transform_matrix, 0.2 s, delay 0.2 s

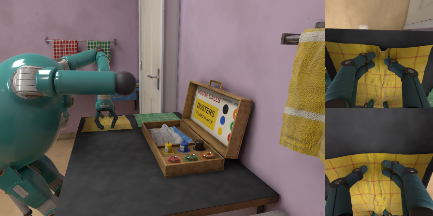R 324 12 17, -1 0 -100, -100 -1 1, 33, tips 0 -35 145, 12 16 146, -12 15 146. L 327 198 19, -1 0 -100, 100 0 -1, 17, tips 0 19 147, 12 -15 147, -12 -15 147. Base. Camera 343 -1138 413, 23 94 -25, 97 -24 2
right matrix: 0.011 -1.000 -0.006 0.324 -1.000 -0.011 0.002 0.012 -0.002 0.006 -1.000 0.017; gripper: 0.033; thumb: 0.000 -0.035 0.145; index: 0.012 0.016 0.146; middle: -0.012 0.015 0.146
left matrix: 0.004 1.000 -0.012 0.327 1.000 -0.004 -0.003 0.198 -0.004 -0.012 -1.000 0.019; gripper: 0.017; thumb: 0.000 0.019 0.147; index: 0.012 -0.015 0.147; middle: -0.012 -0.015 0.147
base: 0.000 0.000 0.000

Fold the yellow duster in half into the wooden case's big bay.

right matrix: 0.011 -1.000 -0.009 0.324 -1.000 -0.011 0.001 0.012 -0.001 0.009 -1.000 0.015; gripper: 0.018; thumb: 0.000 -0.020 0.147; index: 0.012 0.015 0.147; middle: -0.012 0.014 0.146
left matrix: 0.004 1.000 -0.029 0.323 1.000 -0.004 -0.001 0.199 -0.001 -0.029 -1.000 0.015; gripper: 0.010; thumb: 0.000 0.013 0.146
